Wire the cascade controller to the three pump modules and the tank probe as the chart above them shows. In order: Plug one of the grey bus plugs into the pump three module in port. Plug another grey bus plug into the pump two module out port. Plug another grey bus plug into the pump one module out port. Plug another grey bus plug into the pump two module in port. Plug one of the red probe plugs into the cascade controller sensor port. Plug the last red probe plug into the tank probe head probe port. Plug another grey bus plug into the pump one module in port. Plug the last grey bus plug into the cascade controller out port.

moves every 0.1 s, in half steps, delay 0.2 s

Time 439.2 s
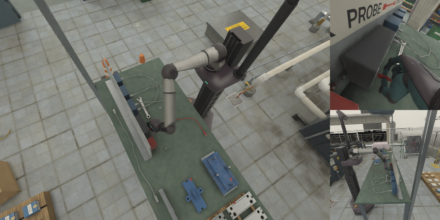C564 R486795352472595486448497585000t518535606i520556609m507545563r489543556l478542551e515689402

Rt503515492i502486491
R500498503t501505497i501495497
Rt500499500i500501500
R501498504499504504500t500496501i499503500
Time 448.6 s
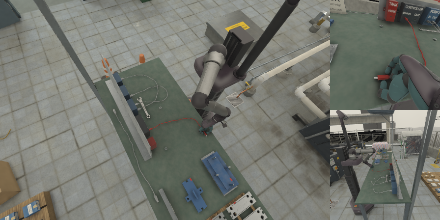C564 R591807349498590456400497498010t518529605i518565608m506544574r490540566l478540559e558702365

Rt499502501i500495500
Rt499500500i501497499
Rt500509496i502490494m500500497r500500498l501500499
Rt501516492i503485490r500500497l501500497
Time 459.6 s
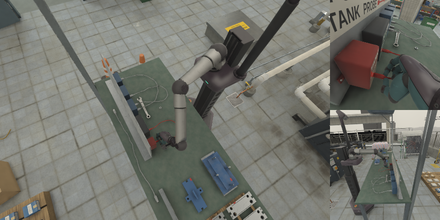C564 R501796330459590486461497592000t515538605i521555609m507545563r490542556l478542551e530699383

R511498508
R511496508
Rt502507496i500490493
Rt502508496i500489493
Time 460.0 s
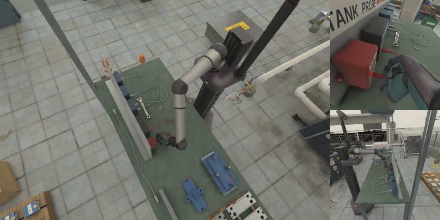C564 R501796331459590485461497592000t517538606i521555609m507545563r490543556l478542551e529699384

Rt501509495
hold
R504498504
Rt501509496
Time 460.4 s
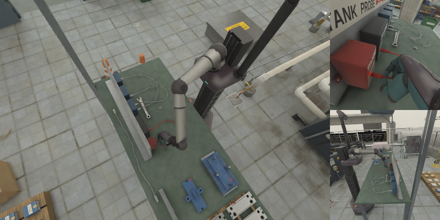C564 R502796331459590485461497592000t518538606i519553609m507545563r490543556l478542551e529698384

Rt500505497i501495495m500500502r500499502l500499501
Rt500498500i500504498m500499504r500499504l501499503
Rt500492501i499510499m500497508r500498508l501498507
Rt500491501i499511499m500499508l500499504
hold
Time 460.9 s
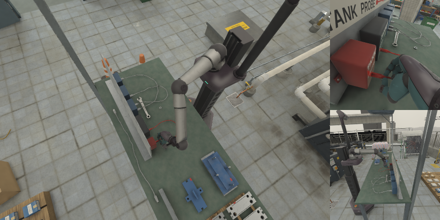C564 R502796331459590485461497592003t518533606i518560608m507543569r490541562l479540556e529698384

Rt500498500i500503500m499501504r500500502l500500502
Rr500500502
R503496503i500499500
R506484506
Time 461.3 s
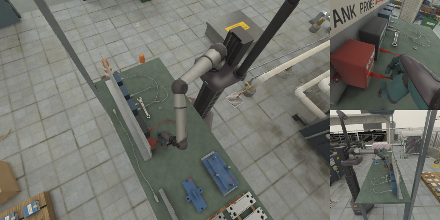C564 R502796331459590485461497592010t518529606i518565608m506544574r490540565l478540558e529698384

R511466508l501499501e489480508
R527444518e482458516
R545424528
R561406538
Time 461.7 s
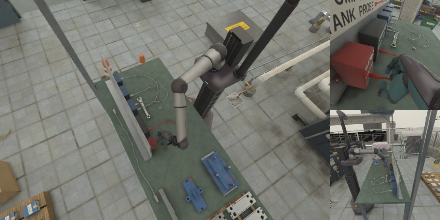C564 R504791332459590485461497592010t518529606i518565608m506544574r490540566l479539559e528696385

R572396544
R576392548
R578392549e487426527
R571400545e497426520
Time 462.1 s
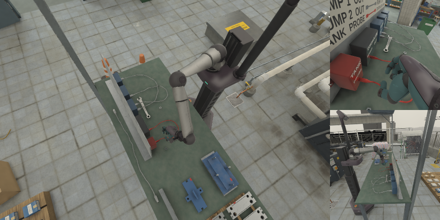C564 R514777338459590485461498592010t518529606i518565608m506544574r490540566l479539559e525683389

R559416540e510424510
R541442527e517434503
Re514462497
R511486508
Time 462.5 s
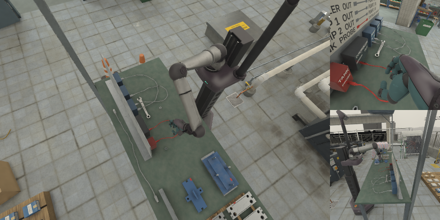C564 R524763344459590485461497592010t518529606i518565608m506544574r490540566l479539559e525671392

hold
hold
hold
hold
R497498503499500501500
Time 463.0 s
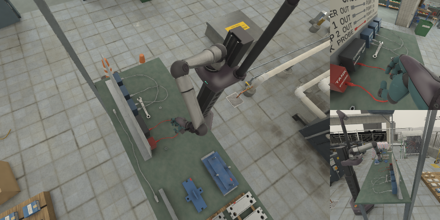C564 R525762344459590485461497592010t518529606i518565608m506544574r490540566l479539559e526669391

R492496506499500507500
R482492507496500516500
R472486511493500524500
R460480511489498534500
R451472513484496544500
